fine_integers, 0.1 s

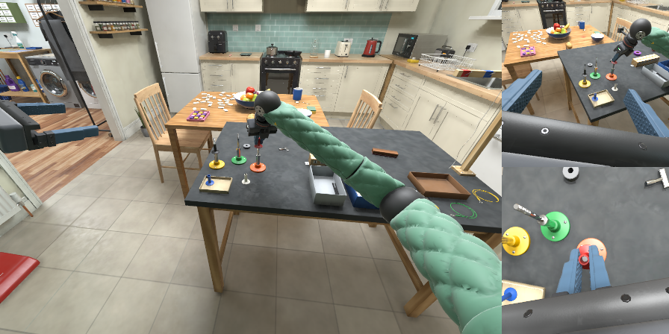R 928 -45 138, 44 10 -89, 22 -97 0, 11. L 572 364 381, 84 -49 -24, -53 -82 -21, 110. Camera 150 1 552, 82 -2 -57, -2 -100 0
92808,-4532,13799,-29900,-3394,-7169,1134,57245,36351,38145,21741,-8406,18084,11000

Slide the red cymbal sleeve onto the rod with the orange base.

92817,-4538,11128,-29892,-3393,-7192,746,57249,36348,38149,21731,-8405,18079,11000
